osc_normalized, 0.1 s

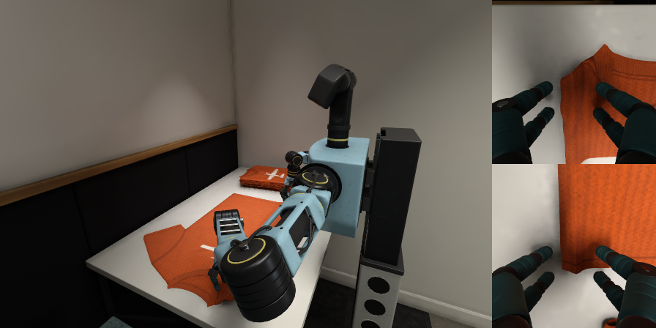R 279 -312 45, -1 0 -100, 100 -1 -1, 50, tips 18 -33 131, 19 34 131, -19 33 131, -19 -34 131. L 280 293 32, 0 0 -100, 100 -1 0, 51, tips 18 34 131, 19 -33 131, -19 -34 131, -19 33 131. Base. Camera -46 777 606, 45 -84 -31, -88 -47 -3

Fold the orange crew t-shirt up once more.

[0.031, -0.002, 0.045, 0.000, -0.009, 0.000, 0.10, 0.000, 0.000, 0.000, 0.000, 0.000, 0.000, 0.000, 0.000, 0.000, 0.000, 0.000, 0.000, 0.028, 0.006, 0.045, -0.005, 0.005, 0.000, 0.10, 0.000, 0.000, 0.000, 0.000, 0.000, 0.000, 0.000, 0.000, 0.000, 0.000, 0.000, 0.000, 0.000, 0.000, 0.000]
